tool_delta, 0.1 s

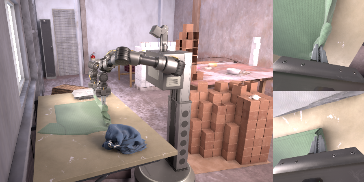R -409 596 1985, 0 100 0, 92 0 39, 3. L -252 534 1538, 0 100 -1, 96 0 27, 4. Base. Camera 1467, 0 27 96, 100 0 0

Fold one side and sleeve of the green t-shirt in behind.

R500498500500500500497 L499494501500500502496 B500500500
